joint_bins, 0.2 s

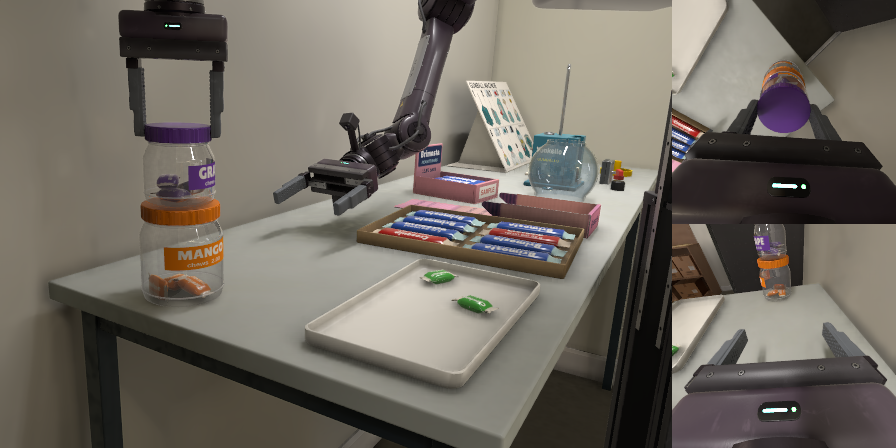R joints 45 56 -116 87 39 23 -121, 435 -140 71, 53 81 -26, 84 -55 0, 110. L joints 98 16 -116 72 -70 14 -113, 567 104 204, 0 0 -100, 98 19 0, 72. Torso joints 846. Base. Camera 364 770 265, 3 -97 -24, -100 -4 3

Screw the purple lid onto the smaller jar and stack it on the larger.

128 128 128 128 128 128 128 255 128 127 128 127 128 128 128 153 128 128 128 128
